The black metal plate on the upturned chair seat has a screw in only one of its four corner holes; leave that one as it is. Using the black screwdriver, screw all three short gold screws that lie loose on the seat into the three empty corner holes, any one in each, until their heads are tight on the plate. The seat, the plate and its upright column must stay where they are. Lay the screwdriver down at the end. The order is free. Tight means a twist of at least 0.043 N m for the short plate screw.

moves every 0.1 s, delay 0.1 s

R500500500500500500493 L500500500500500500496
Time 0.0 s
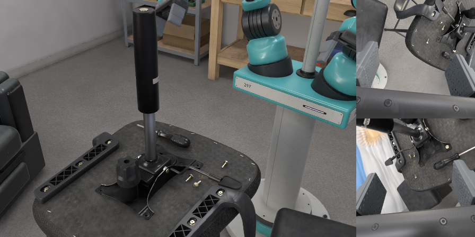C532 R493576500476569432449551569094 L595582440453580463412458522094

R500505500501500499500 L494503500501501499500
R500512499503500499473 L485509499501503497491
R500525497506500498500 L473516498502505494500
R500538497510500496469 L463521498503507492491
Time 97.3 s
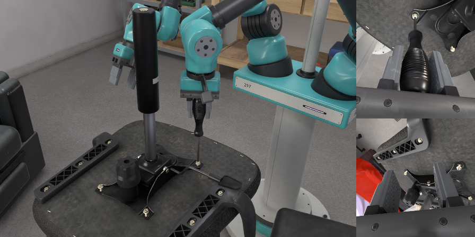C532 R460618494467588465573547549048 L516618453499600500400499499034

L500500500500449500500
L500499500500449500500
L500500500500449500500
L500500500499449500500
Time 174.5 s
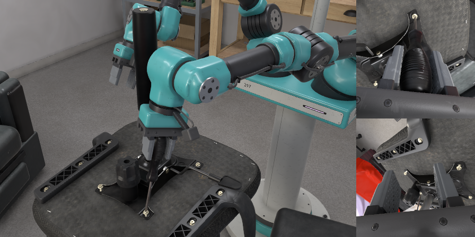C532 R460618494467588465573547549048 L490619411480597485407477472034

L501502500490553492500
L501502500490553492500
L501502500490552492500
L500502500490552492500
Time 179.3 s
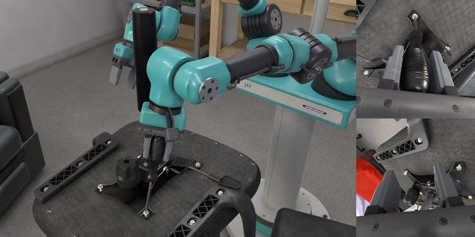C532 R460618494467588465573547549048 L490619411481597486402482512034

L501503500490553492500
L501502500490553492500
L500502500490553492500
L500502500490553492500
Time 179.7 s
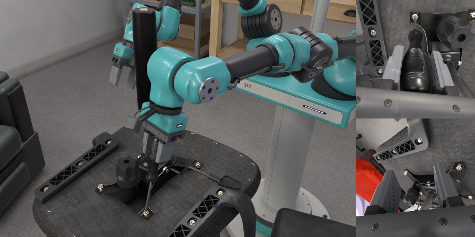C532 R460618494467588465573547549048 L490619411481597486439500579034

L500502500490552493500
L501502499490552493500
L500502499490553492500
L500502500491548493500
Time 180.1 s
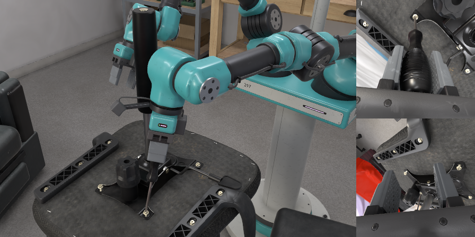C532 R460618494467588465573547549048 L491619411481597485513517598034

L501499501494529496500
L501496501499505499500
L501496501505477503500
L500498501508457506500
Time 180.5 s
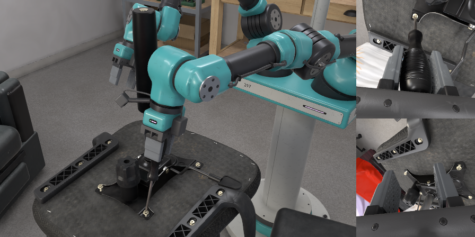C532 R460618494467588465573547549048 L491619412481597485540521589034

L500498500510449508500
L499499500510449508500
L500499500510448508500
L499500501510448508500
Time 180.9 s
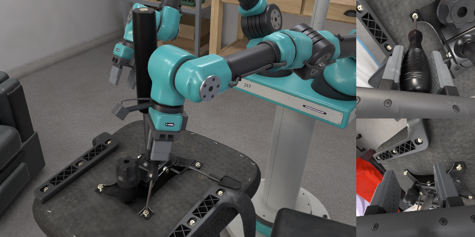C532 R460618494467588465573547549048 L491618412481597486467507594034

L499499500510448508500
L499500500510448507500
L500499500510448507500
L500499500510448508500
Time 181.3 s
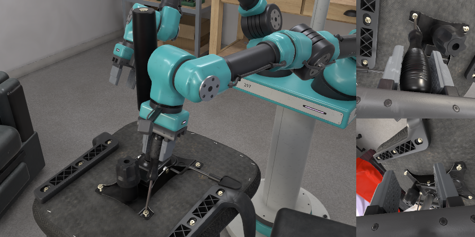C532 R460618494467588465573547549048 L490618412481597486410488543034

L500500499510448508500
L499500499510447508500
L499500500510448507500
L500499500510448508500
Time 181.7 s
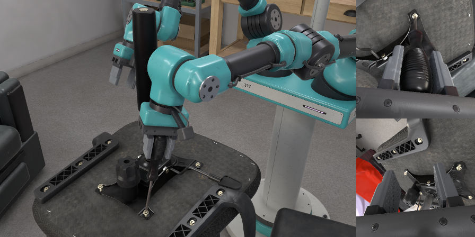C532 R460618494467588465573547549048 L490618411480597485409476465034

L500500500510448508500
L501499499510447508500
L500500499511447508500
L500499499510448508500
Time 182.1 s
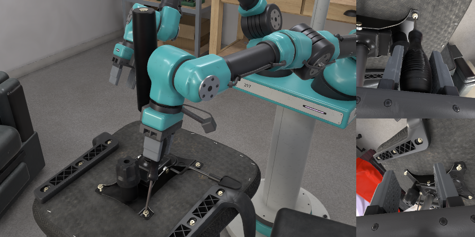C532 R460618494467588465573547549048 L490618411480597485464478409034

L500500500510447508500
L500501500509456506500
L500504499505476503500
L499506500502493501500
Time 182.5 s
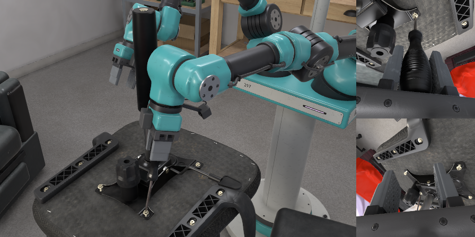C532 R460618494467588465573547549048 L490619411481597485531491405034

L500502500
L500502500500500500500
hold
hold
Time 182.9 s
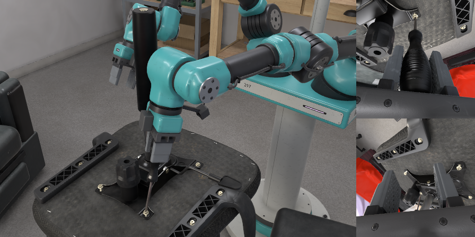C532 R460618494467588465573547549048 L490619411480597485534492406034

L499502500496521497500
L499502500492542494500
L499502500490551492500
L499502500490553492500
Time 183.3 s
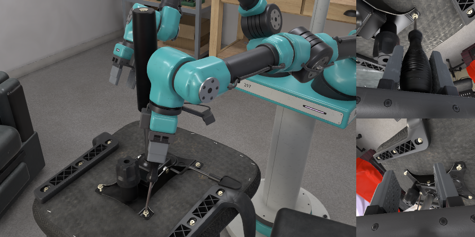C532 R460618494467588465573547549048 L490619411480597485496484401034

L500502501490554492500
L500502501490554492500
L500502501490554492500
L500502501490553492500
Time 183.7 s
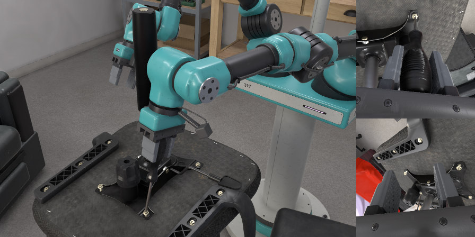C532 R460618494467588465573547549048 L490619411480597485426475437034

L500502500490553492500
L500502500490552492500
L500502500490552492500
L500502500490554492500
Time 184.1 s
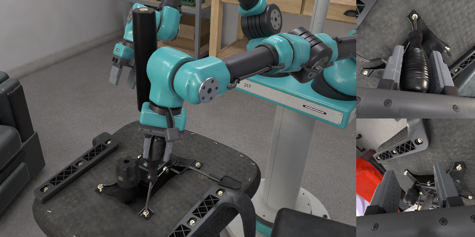C532 R460618494467588465573547549048 L490619411480597485402482511034

L501502500490554492500
L501502500490553492500
L501502500490553492500
L500502500490553492500
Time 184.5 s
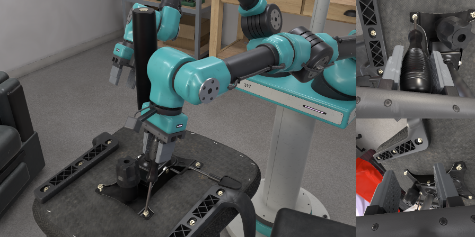C532 R460618494467588465573547549048 L490619411481597486439500579034

L500502500490553492500
L500502500490552492500
L501502499490552492500
L501501499491548493500
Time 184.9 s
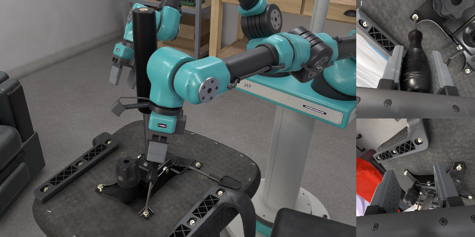C532 R460618494467588465573547549048 L491619411481597485513517598034

L501499500495529496500
L501496501499505499500
L501496501504477503500
L500497501508457506500
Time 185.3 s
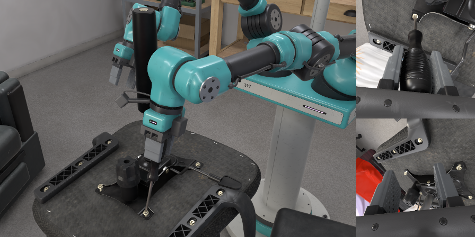C532 R460618494467588465573547549048 L491619411481597485541521589034

L500499501510449508500
L499499501510448508500
L499499500510448508500
L499500500510447508500
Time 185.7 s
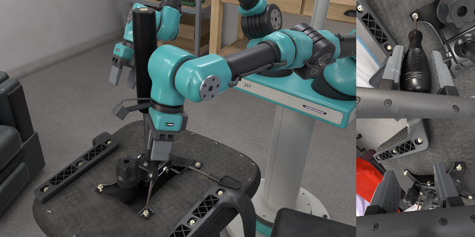C532 R460618494467588465573547549048 L491619412481597486467507594034

L500499500510447508500
L500499500510447508500
L499499500510448508500
L499500500510448508500
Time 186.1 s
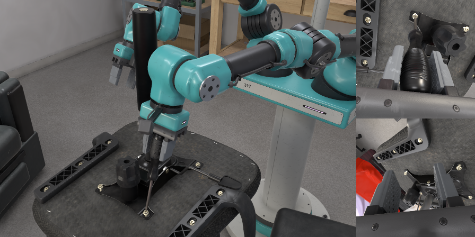C532 R460618494467588465573547549048 L491618412480597485410488543034

L499500500510447507500
L500499499510448507500
L500500499510448508500
L500500499510448508500
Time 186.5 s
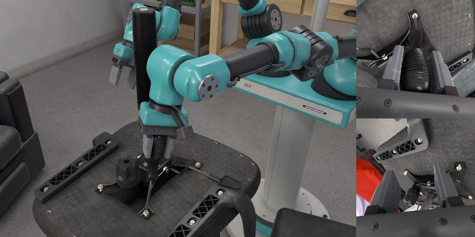C532 R460618494467588465573547549048 L490618411480597485409476465034

L500500500510449508500
L500500500510448508500
L501499500510447508500
L500500500511447508500
